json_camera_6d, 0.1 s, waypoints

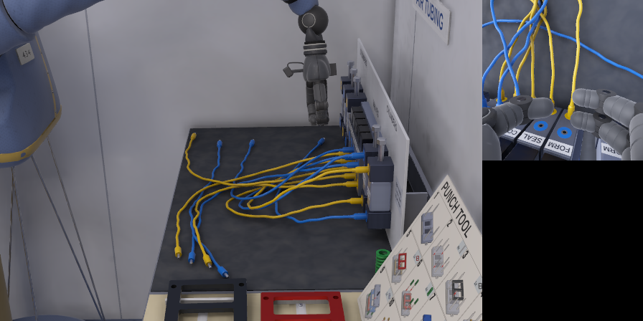R 204 -93 1892, 8 99 13, 2 -13 99, 20, tips 0 -22 158, 15 21 160, -15 21 160. Base. Camera 821, -3 -92 -40
{"arm": {"position": [0.204, -0.093, 1.892], "rotation": [-0.996, 0.080, 0.034, 0.023, -0.128, 0.992], "gripper": 0.020, "thumb": [0.000, -0.022, 0.158], "index": [0.015, 0.021, 0.160], "middle": [-0.015, 0.021, 0.160]}, "base": [0.000, 0.000, 0.000]}

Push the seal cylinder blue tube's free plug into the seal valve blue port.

{"arm": {"position": [0.201, -0.099, 1.919], "rotation": [-0.996, 0.083, 0.044, 0.030, -0.171, 0.985], "gripper": 0.021, "thumb": [0.000, -0.023, 0.158], "index": [0.015, 0.021, 0.160], "middle": [-0.015, 0.021, 0.160]}, "base": [0.000, 0.000, 0.000]}
